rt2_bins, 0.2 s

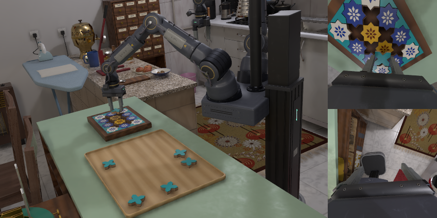R 397 -203 317, 0 0 -100, 0 -100 0, 110. L 565 365 73, 0 0 -100, 93 37 0, 44. Base. Camera -731 1443 694, 62 -69 -36, -77 -63 -11

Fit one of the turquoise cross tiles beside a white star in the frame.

0 128 128 128 128 128 128 0 136 116 124 128 128 130 162 128 128 128
